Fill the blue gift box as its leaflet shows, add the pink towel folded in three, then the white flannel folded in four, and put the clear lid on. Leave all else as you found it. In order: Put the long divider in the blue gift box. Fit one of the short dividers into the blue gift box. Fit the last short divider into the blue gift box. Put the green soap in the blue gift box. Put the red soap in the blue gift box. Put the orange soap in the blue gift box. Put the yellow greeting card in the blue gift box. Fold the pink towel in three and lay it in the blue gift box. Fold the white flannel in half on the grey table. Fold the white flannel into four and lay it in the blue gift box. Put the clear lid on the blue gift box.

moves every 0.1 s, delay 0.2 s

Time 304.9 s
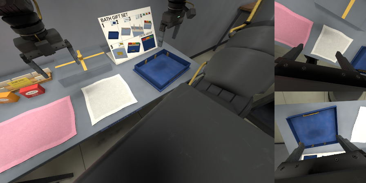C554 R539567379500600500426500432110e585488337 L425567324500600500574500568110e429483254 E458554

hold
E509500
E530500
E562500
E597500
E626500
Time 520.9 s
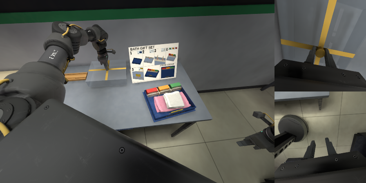C554 R627633268500600500596500528034e654538220 L434641413500600500509500400029e423551355 E525554

L484485458500498500500e443483478
L480493448e439492473
L479497444500499499500e441498469
R500500499 L479499443499499499500e447502468
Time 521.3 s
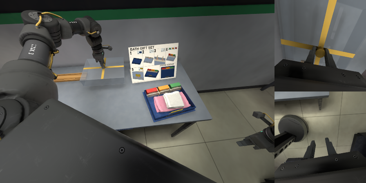C554 R627633268500600500596500528034e654538220 L429631403499600501510501401029e406541350 E525554

L481499443499498499500e454505468
L487499443e460507469
L495500442499498500500e467506472
L510500445
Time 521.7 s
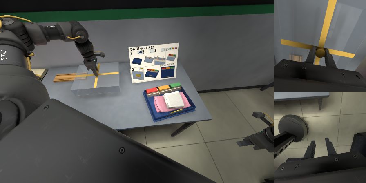C554 R627633268500600500596500528034e654538221 L422630381500600501512501401029e384542337 E525554

L526500451499498500500
L543499465
L553500477499498500500
L559500488e544490535
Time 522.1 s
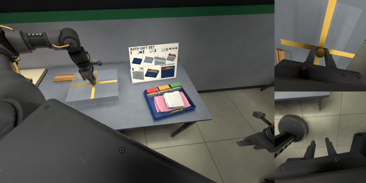C554 R627632268500600500596500528034e654538221 L425630360500600501515501401029e376544330 E525554

L561500494499499499500e551489535
L561500496e555491533
L561499496500499500500e557493530
L561499496500499500500e560494526
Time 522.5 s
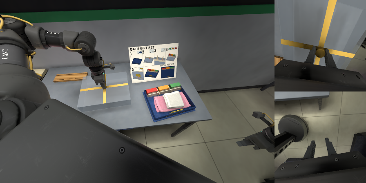C554 R627633268500600500596500528034e654538221 L446631353500600501518501402029e391541341 E525554

L560499497500499500500
L560499498500499499500
L559499497
L558499497500499499500
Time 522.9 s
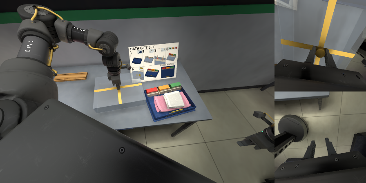C554 R627632268500600500596500528034e654538220 L470630352500600500519500402029e415538352 E525554

L559499497500499500500e562496505
L560499497500499500500e564489500
L559499497e561489496
L559499497501499499500e557496493
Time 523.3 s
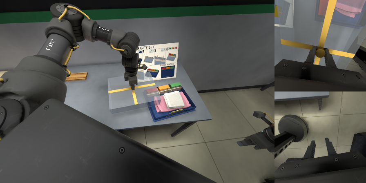C554 R627632268500600500596500528034e654538220 L494631351500600500522500402029e439538357 E525554

L558499497e554502491
L558499497500498499500e556504487
L559499497e555504484
L559498497e555504480
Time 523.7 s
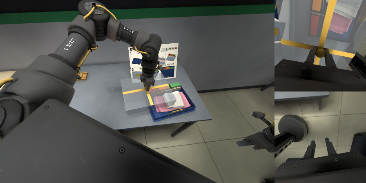C554 R627633268500600500596500528034e654538221 L518631350500600500523500403029e462536354 E525554

L559498497501499500500e555506476
L557499497e554506472
L553499497501499499500e552506469
L538499498501499499500
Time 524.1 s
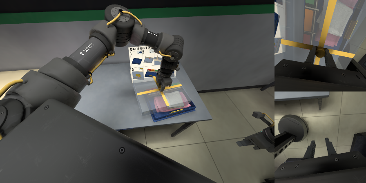C554 R627633268500600500596500528034e654538221 L541631349500600500525500403029e485539347 E525554

L522498499
L510498500
L505499501
L502499501
